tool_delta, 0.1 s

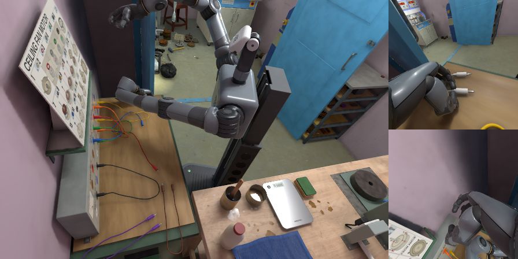R -282 445 949, -55 57 -61, -60 24 77, 18, tips 17 23 107, 26 70 109, 6 44 75, -13 40 66. L -137 940 1017, 31 93 -18, -41 -4 -91, 0, tips 17 -33 107, 24 -50 108, 6 -44 73, -13 -40 65. Base. Camera 951, 12 74 66, 99 -16 0

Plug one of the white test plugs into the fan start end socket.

R500500500500500500499t500501500i500500500m500500500r500500500 L504500491t502491496i499508496m500500497r500500497 B500500500
